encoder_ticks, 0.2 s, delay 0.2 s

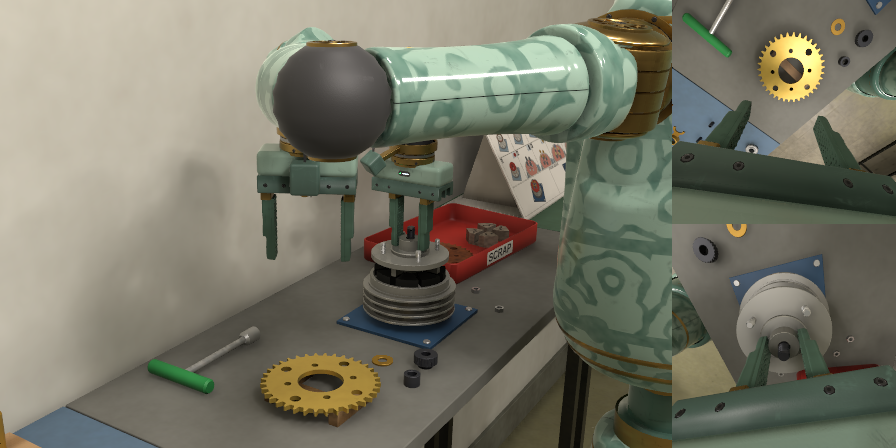R joints 74 13 -84 100 109 -116 34, 388 5 969, 0 0 -100, 100 1 0, 33. L joints 101 71 -99 128 122 -104 29, 360 305 1051, 0 0 -100, -87 -50 0, 75. Torso joints 390. Base. Camera -196 1081 1402, 53 -79 -32, -83 -56 0
2894,2191,1089,3191,3293,731,2438,33,3197,2860,920,3503,3441,862,2377,75,390,0,0,2048

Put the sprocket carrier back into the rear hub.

2877,2189,1088,3183,3272,738,2426,0,3195,2860,919,3502,3438,864,2376,75,391,0,0,2048
